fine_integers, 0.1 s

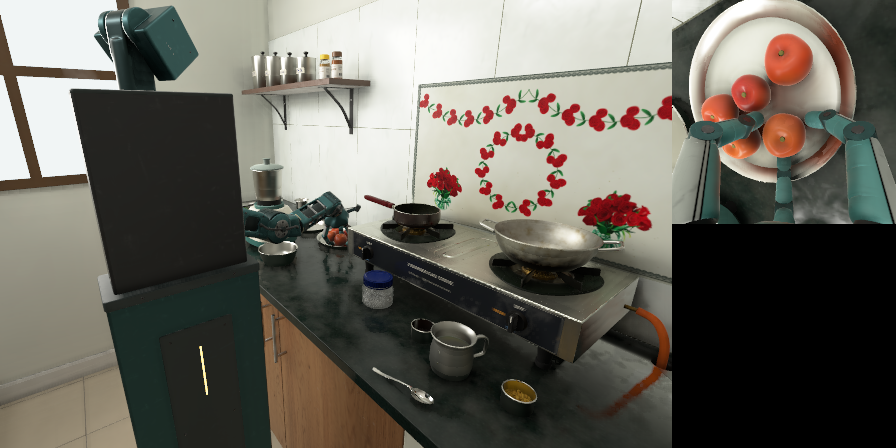R 326 -680 28, 21 -32 -92, -66 64 -38, 55, tips 0 -36 152, 32 18 152, -31 18 152. Base. Camera -710 113 503, 77 -57 -30, -60 -80 0
32632,-67992,2809,-11471,27795,-5962,5515,0,-3575,15250,3174,1833,15240,-3051,1761,15199,0,0,0

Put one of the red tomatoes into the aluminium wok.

32618,-68006,2820,-11493,27799,-5999,4734,0,-3075,15250,2774,1633,15240,-2736,1611,15205,0,0,5
